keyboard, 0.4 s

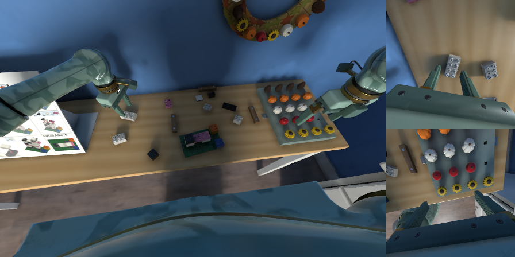R 408 390 245, 0 100 0, 99 0 13, 110. L -282 470 346, 0 100 0, -23 0 -97, 47. Base. Camera 529, 0 88 47, 100 0 0

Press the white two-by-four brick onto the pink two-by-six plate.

L> a4 f24 s2 e1
